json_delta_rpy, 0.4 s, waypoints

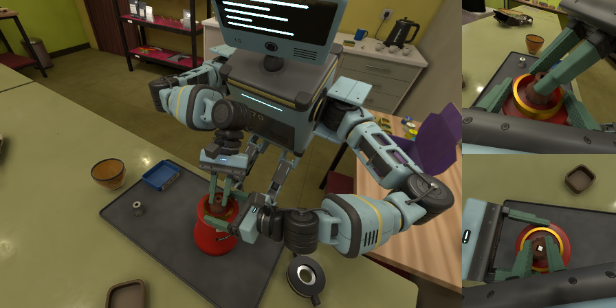R 561 118 185, 48 25 -84, 45 -89 0, 21. L 558 122 155, 11 -93 -35, -99 -11 0, 85. Base. Camera 821 310 633, -62 -40 -67, -60 80 7

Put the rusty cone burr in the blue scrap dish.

{"right": {"position": {"x": -0.5, "y": -0.9, "z": 10.3}, "rotation": {"roll": 0.2, "pitch": -0.2, "yaw": 0.0}, "grip": 0.00}, "left": {"position": {"x": -1.1, "y": 0.4, "z": -14.7}, "rotation": {"roll": 1.8, "pitch": 0.0, "yaw": -0.1}}, "base": {"forward": 0.0, "left": -0.1, "turn_left": 0.0}}
